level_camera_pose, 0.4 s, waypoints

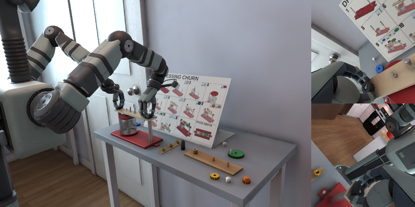R -52 332 995, -1 100 0, -71 0 -70, 19, tips 12 22 104, 20 53 105, 4 53 105, -8 34 53. L -203 333 1156, 0 100 0, -44 0 -90, 19, tips 13 -23 104, 19 -54 105, 5 -54 105, -8 -34 53. Base. Camera 469, -2 27 96, 100 7 0
R487583499499600500429500430019t500500500i500500500m500500500r500500500 L449583539500600500456500410019t500500500i500500500m500500500r500500500 B500500500

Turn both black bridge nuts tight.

R487583499500600501400500503003t504533486i498485494m500485493r500500497 L449583539500600499405499470004t503469487i498517494m500516493r500500497
